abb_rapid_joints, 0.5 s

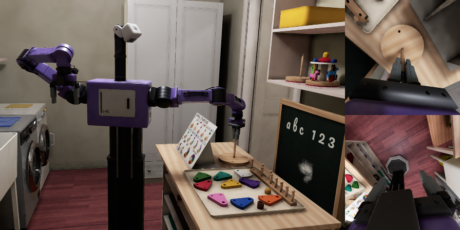R joints 151 48 61 114 -10 -114 95, 386 -174 1259, 0 0 -100, 0 -100 0, 94. L joints 133 83 -114 74 105 -88 15, -215 691 964, 0 0 -100, -56 -83 0, 14. Torso joints 832. Base. Camera 1754 402 1505, -98 -6 -21, -7 100 3
T_ROB_R: MoveAbsJ [150.7,47.7,61.1,114.1,-10.1,-114.3,95.0], vmax, fine, tool0;
T_ROB_R: g_MoveTo 94.0;
T_ROB_L: MoveAbsJ [132.8,82.6,-113.8,74.5,105.3,-87.5,14.8], vmax, fine, tool0;
T_ROB_L: g_MoveTo 13.7;
Set_torso [832.5];
Set_base [0.0,0.0,0.0];

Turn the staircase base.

T_ROB_R: MoveAbsJ [150.7,47.8,61.0,114.2,-10.2,-114.3,95.0], vmax, fine, tool0;
T_ROB_L: MoveAbsJ [132.8,82.7,-113.6,74.6,105.2,-87.1,14.5], vmax, fine, tool0;
T_ROB_L: g_MoveTo 0.0;
Set_base [-0.1,0.0,0.0];
